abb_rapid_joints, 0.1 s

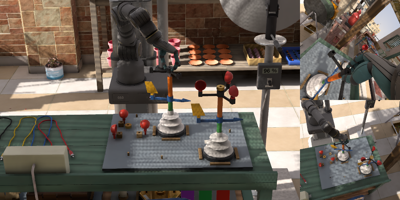R joints 10 29 35 57 13 74 -54, 528 191 1153, 1 1 -100, 33 94 1, 18, tips 13 24 105, 18 56 105, 3 54 105. Torso joints 531. Base. Camera 2282 200 1891, -89 -4 -45, -3 100 -3
MoveAbsJ [9.9,29.4,35.2,57.3,12.8,73.9,-53.6], vmax, fine, tool0;
g_MoveTo 18.3;
Set_thumb [12.9,24.0,104.5];
Set_index [17.7,55.6,105.4];
Set_middle [3.1,54.2,105.3];
Set_torso [531.1];
Set_base [0.0,0.0,0.0];

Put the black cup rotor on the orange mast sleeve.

MoveAbsJ [11.2,28.6,35.4,61.7,13.7,70.8,-55.2], vmax, fine, tool0;
g_MoveTo 3.4;
Set_thumb [13.8,35.5,101.7];
Set_index [17.2,47.5,103.3];
Set_middle [3.4,51.2,104.1];
